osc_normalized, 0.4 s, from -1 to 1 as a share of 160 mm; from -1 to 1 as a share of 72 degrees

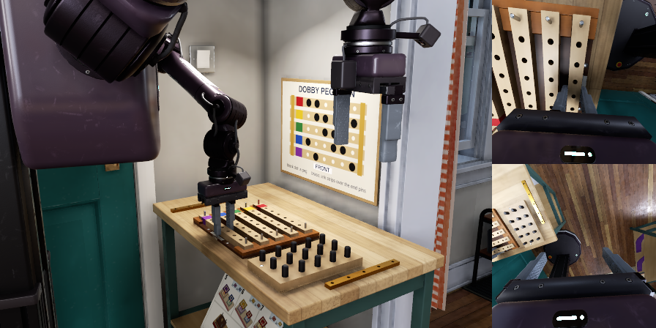R 399 -193 1131, 0 0 -100, 0 -100 0, 110. L 308 263 845, 0 0 -100, -97 -24 0, 23. Base. Camera 69 -727 1252, 28 93 -24, 96 -29 -1

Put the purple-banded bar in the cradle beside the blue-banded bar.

[0.002, 0.001, -0.001, 0.000, 0.000, 0.000, -1.00, 0.000, 0.000, 0.000, -0.004, 0.000, 0.000, 0.30, 0.000, 0.000, 0.000]
